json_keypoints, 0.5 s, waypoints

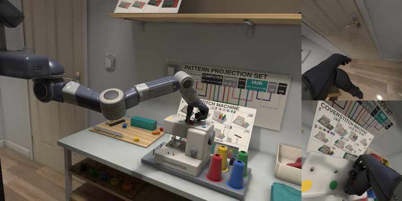R 368 -773 221, 0 1 -100, 82 -57 0, 23, tips 17 21 106, 16 75 107, 7 44 73, -10 40 62, -21 39 57. L 488 270 251, 0 0 -100, -86 -50 0, 96, tips 15 12 123, 21 -106 124, 4 -106 125, -13 -107 122, -28 -104 102. Base. Camera -645 -904 579, 91 32 -25, 34 -94 6
{"right": {"points": [368.2, -774.2, 341.4, 350.4, -761.3, 221.5, 385.7, -785.7, 221.4], "thumb": [17.0, 21.2, 106.2], "index": [16.3, 74.6, 107.4], "middle": [6.5, 43.7, 72.6], "ring": [-10.1, 40.1, 62.1], "little": [-21.4, 39.0, 57.4]}, "left": {"points": [488.3, 269.7, 371.3, 438.2, 240.6, 251.3, 538.5, 298.8, 251.3], "thumb": [15.1, 12.0, 123.1], "index": [21.1, -105.7, 124.2], "middle": [4.0, -106.2, 125.3], "ring": [-12.6, -106.9, 121.5], "little": [-28.2, -104.4, 102.2]}, "base": [0.0, 0.0, 0.000]}

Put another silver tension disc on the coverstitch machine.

{"right": {"points": [397.9, -725.1, 369.9, 380.5, -712.3, 250.0, 415.0, -736.5, 249.8], "thumb": [17.0, 21.3, 106.2], "index": [16.3, 72.4, 107.4], "middle": [6.5, 43.9, 74.6], "ring": [-10.0, 40.0, 66.1], "little": [-21.5, 39.1, 59.0]}, "left": {"points": [488.2, 269.6, 371.4, 438.1, 240.5, 251.3, 538.5, 298.7, 251.4]}}
